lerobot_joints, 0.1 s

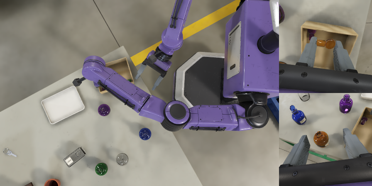R joints 133 15 55 116 45 17 80, 462 131 139, 41 71 -57, 87 -50 -1, 72. L joints 102 11 71 45 77 104 19, 657 123 74, 1 0 -100, 34 -94 0, 37. Torso joints 675. Camera 470 323 1265, 1 -12 -99, -100 -8 -1
{"right_j1.pos": 132.7, "right_j2.pos": 14.7, "right_j3.pos": 55.4, "right_j4.pos": 115.7, "right_j5.pos": 45.2, "right_j6.pos": 17.4, "right_j7.pos": 80.2, "right_grip.pos": 76, "left_j1.pos": 101.9, "left_j2.pos": 11.0, "left_j3.pos": 70.9, "left_j4.pos": 44.8, "left_j5.pos": 77.1, "left_j6.pos": 104.4, "left_j7.pos": 18.7, "left_grip.pos": 40, "t1.pos": 675.4}

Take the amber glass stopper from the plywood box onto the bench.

{"right_j1.pos": 132.7, "right_j2.pos": 14.6, "right_j3.pos": 55.4, "right_j4.pos": 115.6, "right_j5.pos": 45.3, "right_j6.pos": 17.4, "right_j7.pos": 80.2, "right_grip.pos": 76, "left_j1.pos": 106.4, "left_j2.pos": 20.7, "left_j3.pos": 69.6, "left_j4.pos": 54.0, "left_j5.pos": 77.3, "left_j6.pos": 106.2, "left_j7.pos": 7.5, "left_grip.pos": 36, "t1.pos": 675.3}
